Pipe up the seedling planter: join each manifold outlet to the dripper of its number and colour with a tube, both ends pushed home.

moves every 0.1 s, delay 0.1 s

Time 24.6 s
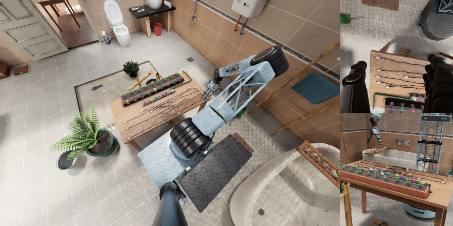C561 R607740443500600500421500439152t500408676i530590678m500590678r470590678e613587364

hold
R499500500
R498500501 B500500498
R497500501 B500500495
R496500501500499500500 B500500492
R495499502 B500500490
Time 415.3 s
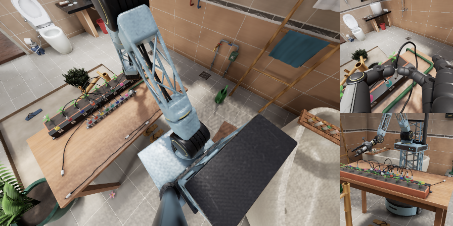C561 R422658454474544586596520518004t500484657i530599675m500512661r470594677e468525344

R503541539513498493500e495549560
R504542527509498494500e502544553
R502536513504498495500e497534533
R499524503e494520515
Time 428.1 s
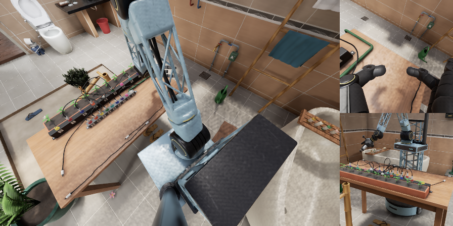C561 R483662438531568566595483473049t500463658i530625657m500535660r470625657e480515337

R546510493486515508500
R543514493487514509500
R540516494488513509500
R532514496490511507500e520502515
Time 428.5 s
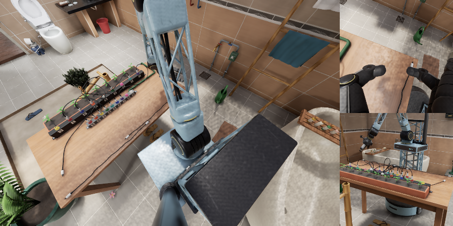C561 R501667434534583545589487456049t500463658i530625657m500535660r470625657e490513339

R520511497494507505500e513502512
R512509497496504504500e513502511
R511509498496504503500e519502512
R512510499496504503500e524503513
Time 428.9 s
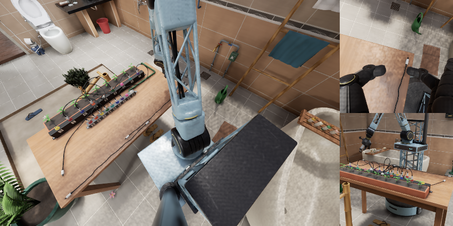C561 R509672433531588535585490448049t500463658i530625657m500535660r470625657e498514344

R511509499497504503500e529503513
R511508498497504504500e531502512
R512508498497504504500e532503512
R512509498497504504500e532504512
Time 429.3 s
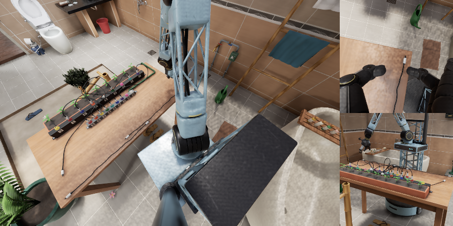C561 R514675432529591528582491444049t500463658i530625657m500535660r470625657e508515350

R513511498496504504500e533506513
R517519497495505505500e536511519
R521527497495507505500e539517524
R523531497494508505500e542521525
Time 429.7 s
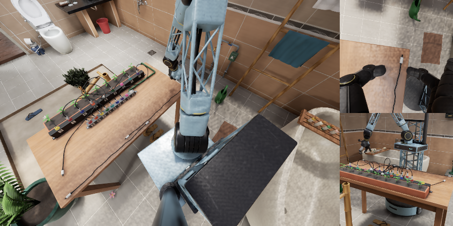C561 R520682431526594521579492439049t500463658i530625657m500535660r470625657e522518356

R521529497494506504500e536521523
R518527497495505503500e525518520
R511519498497503502500e513512514
R505508499e505505506
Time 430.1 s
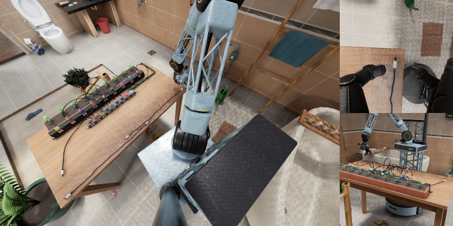C561 R528694429522597511573491432049t500463658i530625657m500535660r470625657e536527366

Re501500500
hold
Rm500499500
R499506499500501500500t500504500m500496500e503505505
